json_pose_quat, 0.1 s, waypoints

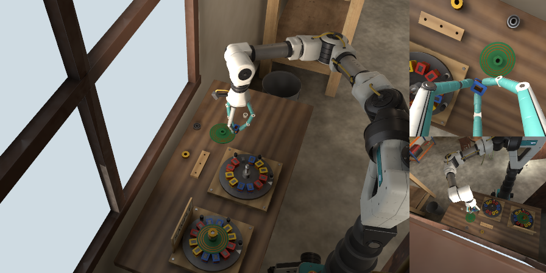R 479 -351 94, 1 5 -100, -31 -95 -5, 21, tips 0 -16 199, 15 8 199, -15 9 199. Base. Camera 386 757 1386, 12 -63 -77, -98 -18 0
{"arm": {"position": [0.479, -0.351, 0.094], "rotation": [0.023, -0.987, 0.157, 0.000], "gripper": 0.021, "thumb": [0.000, -0.016, 0.199], "index": [0.015, 0.008, 0.199], "middle": [-0.015, 0.009, 0.199]}, "base": [0.000, 0.000, 0.000]}

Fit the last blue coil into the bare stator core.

{"arm": {"position": [0.443, -0.267, 0.084], "rotation": [0.039, -0.992, -0.118, 0.009], "gripper": 0.006, "thumb": [0.000, -0.009, 0.196], "index": [0.004, 0.002, 0.195], "middle": [-0.004, 0.004, 0.195]}}
